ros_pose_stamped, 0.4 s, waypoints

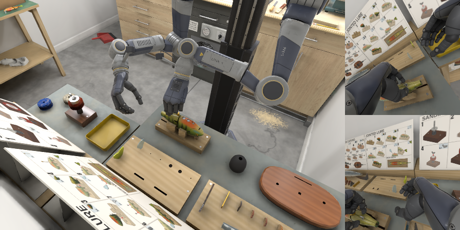R 482 -181 986, 0 75 -67, 100 0 0, 38, tips 15 20 124, 21 73 125, 4 73 125, -13 74 121, -28 76 110. L 413 -61 971, 0 0 -100, -99 -17 0, 6, tips 15 -31 124, 16 -62 126, 6 -44 74, -10 -40 66, -22 -39 60. Base. Camera 878 237 1569, -56 -35 -75, -55 84 2
right_pose: {position: {x: 0.4817, y: -0.1815, z: 0.9861}, orientation: {x: -0.646, y: -0.645, z: -0.289, w: 0.288}}
right_gripper: {position: 0.0382}
right_thumb: {thumb_x: 0.0148, thumb_y: 0.0201, thumb_z: 0.1242}
right_index: {index_x: 0.0213, index_y: 0.0730, index_z: 0.1255}
right_middle: {middle_x: 0.0041, middle_y: 0.0734, middle_z: 0.1252}
right_ring: {ring_x: -0.0126, ring_y: 0.0737, ring_z: 0.1215}
right_little: {little_x: -0.0280, little_y: 0.0758, little_z: 0.1097}
left_pose: {position: {x: 0.4134, y: -0.0613, z: 0.9707}, orientation: {x: -0.764, y: 0.645, z: -0.001, w: 0.001}}
left_gripper: {position: 0.0063}
left_thumb: {thumb_x: 0.0153, thumb_y: -0.0315, thumb_z: 0.1241}
left_index: {index_x: 0.0156, index_y: -0.0620, index_z: 0.1258}
left_middle: {middle_x: 0.0064, middle_y: -0.0436, middle_z: 0.0743}
left_ring: {ring_x: -0.0102, ring_y: -0.0399, ring_z: 0.0664}
left_little: {little_x: -0.0218, little_y: -0.0386, little_z: 0.0597}
base: {forward: 0.0000, left: 0.0000, turn_left: 0.000}

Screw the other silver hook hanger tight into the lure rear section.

right_pose: {position: {x: 0.4818, y: -0.1813, z: 0.9861}, orientation: {x: -0.646, y: -0.645, z: -0.289, w: 0.288}}
right_gripper: {position: 0.0384}
right_thumb: {thumb_x: 0.0148, thumb_y: 0.0196, thumb_z: 0.1242}
right_middle: {middle_x: 0.0038, middle_y: 0.0734, middle_z: 0.1253}
right_ring: {ring_x: -0.0124, ring_y: 0.0729, ring_z: 0.1214}
right_little: {little_x: -0.0279, little_y: 0.0759, little_z: 0.1097}
left_pose: {position: {x: 0.4127, y: -0.0612, z: 0.9697}, orientation: {x: -0.758, y: 0.652, z: 0.000, w: 0.001}}
left_gripper: {position: 0.0019}
left_thumb: {thumb_x: 0.0153, thumb_y: -0.0355, thumb_z: 0.1241}
left_index: {index_x: 0.0166, index_y: -0.0560, index_z: 0.1258}
left_middle: {middle_x: 0.0063, middle_y: -0.0430, middle_z: 0.0738}
left_ring: {ring_x: -0.0102, ring_y: -0.0398, ring_z: 0.0664}
left_little: {little_x: -0.0216, little_y: -0.0386, little_z: 0.0597}
base: {forward: -0.0002, left: -0.0002, turn_left: 0.000}
